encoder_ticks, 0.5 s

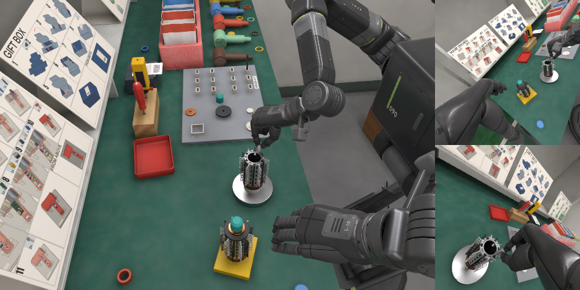R joints 127 7 -114 104 -95 91 -54, 454 -24 175, 10 -8 -99, 81 -57 13, 0, tips 16 39 124, 17 52 126, 7 45 62, -10 43 56, -22 42 51. L joints 95 57 -47 79 101 -101 -5, 467 338 333, -11 -15 -98, -80 60 0, 96, tips 15 12 123, 21 -106 124, 4 -106 125, -13 -107 122, -28 -104 102. Torso joints 321. Base. Camera 654 557 840, -10 -67 -74, -98 18 -3
3493,2123,754,3231,964,3081,1429,0,16,39,124,17,52,126,7,45,62,-10,43,56,-22,42,51,3132,2700,1514,2950,3196,897,1995,96,15,12,123,21,-106,124,4,-106,125,-13,-107,122,-28,-104,102,321,0,0,2048

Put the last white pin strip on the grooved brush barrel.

3491,2225,733,3330,832,2920,1269,0,18,51,119,18,38,120,7,44,63,-10,44,55,-22,42,51,3131,2700,1514,2949,3196,898,1994,96,15,12,123,21,-106,124,4,-106,125,-13,-107,122,-28,-104,102,322,0,0,2048
